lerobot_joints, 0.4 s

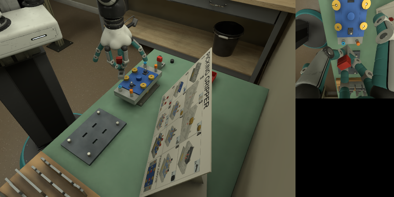R joints -43 23 113 0 44 77, 416 329 186, 0 0 -100, 83 -56 0, 5, tips 0 -11 146, 90 -29 145, 6 8 146, -6 8 146, -94 -31 143. Torso joints 775. Base. Camera 961 76 636, -56 38 -73, 58 82 -2
{"j1.pos": -42.7, "j2.pos": 23.0, "j3.pos": 112.9, "j4.pos": 0.1, "j5.pos": 44.1, "j6.pos": 77.0, "grip.pos": 3, "thumb_x.pos": 0.0, "thumb_y.pos": -11.1, "thumb_z.pos": 146.2, "index_x.pos": 89.7, "index_y.pos": -29.2, "index_z.pos": 144.6, "middle_x.pos": 6.3, "middle_y.pos": 8.3, "middle_z.pos": 146.4, "ring_x.pos": -6.1, "ring_y.pos": 8.0, "ring_z.pos": 146.5, "little_x.pos": -94.1, "little_y.pos": -30.8, "little_z.pos": 143.4, "t1.pos": 774.6, "forward.pos": 0.0, "left.pos": 0.0, "turn_left.pos": 0.0}

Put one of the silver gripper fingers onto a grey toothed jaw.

{"j1.pos": -45.8, "j2.pos": 30.1, "j3.pos": 106.8, "j4.pos": 0.4, "j5.pos": 42.9, "j6.pos": 109.3, "grip.pos": 0, "thumb_x.pos": 0.0, "thumb_y.pos": -0.6, "thumb_z.pos": 140.6, "index_x.pos": 89.4, "index_y.pos": -29.1, "index_z.pos": 144.7, "middle_x.pos": -0.6, "middle_y.pos": 1.1, "middle_z.pos": 140.6, "ring_x.pos": 0.9, "ring_y.pos": -1.0, "ring_z.pos": 139.8, "little_x.pos": -94.7, "little_y.pos": -30.8, "little_z.pos": 142.9, "t1.pos": 774.7, "forward.pos": 0.2, "left.pos": 0.0, "turn_left.pos": 0.0}
